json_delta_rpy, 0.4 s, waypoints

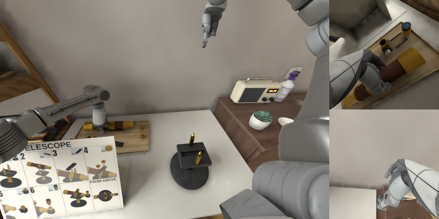R 604 -399 502, 0 0 -100, 77 -64 0, 39, tips 13 13 128, 16 89 129, 7 47 80, -11 44 72. L 722 153 60, 39 -10 -91, 89 -22 40, 43, tips 14 -21 134, 26 -80 135, 7 -80 136, -11 -45 62. Base. Head -21 39. Camera 137 -32 584, 72 -28 -63, -36 -93 0

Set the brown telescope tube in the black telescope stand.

{"right": {"position": {"x": -1.2, "y": -0.1, "z": 0.7}, "thumb": {"thumb_x": 0.1, "thumb_y": -0.1, "thumb_z": -0.1}, "index": {"index_x": -0.4, "index_y": -0.5, "index_z": 0.0}, "middle": {"middle_x": 0.0, "middle_y": 0.0, "middle_z": 0.1}, "ring": {"ring_x": 0.0, "ring_y": 0.0, "ring_z": 0.1}}, "left": {"position": {"x": -39.4, "y": -33.9, "z": 64.8}, "rotation": {"roll": 0.0, "pitch": -0.1, "yaw": 0.0}, "grip": 0.27, "thumb": {"thumb_x": 5.9, "thumb_y": -49.4, "thumb_z": -20.2}, "index": {"index_x": -3.1, "index_y": 25.9, "index_z": -8.0}, "middle": {"middle_x": -1.0, "middle_y": 25.2, "middle_z": -10.1}, "ring": {"ring_x": 0.0, "ring_y": -1.0, "ring_z": -2.0}}, "base": {"forward": -0.1, "left": 0.0, "turn_left": 0.0}, "head": {"pan": 0.1, "tilt": 0.0}}
